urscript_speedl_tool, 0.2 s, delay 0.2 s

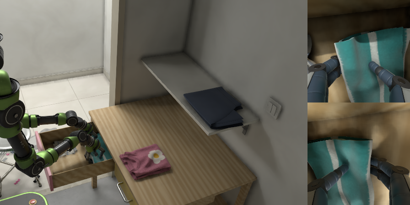R -205 1469 1428, 12 99 7, -87 14 -47, 41, tips 0 -31 145, 12 28 147, -12 28 146. L -271 1468 1567, 11 99 7, 97 -12 23, 41, tips 0 30 145, 12 -28 147, -12 -28 147. Base. Camera 2104, 6 58 81, 99 -10 0

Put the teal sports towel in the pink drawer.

speedl(in_tool([0.001, 0.013, 0.000, -0.07, -0.03, 0.00]), a=5) # right
rq_move(140) # right
set_thumb([0.000, -0.016, 0.000]) # right
set_index([0.000, 0.013, 0.000]) # right
set_middle([0.000, 0.012, 0.000]) # right
speedl(in_tool([0.000, -0.012, -0.002, 0.09, 0.03, -0.01]), a=5) # left
rq_move(143) # left
set_thumb([0.000, 0.018, 0.000]) # left
set_index([0.000, -0.012, 0.000]) # left
set_middle([0.000, -0.013, 0.000]) # left
set_base([0.000, 0.000, 0.00])
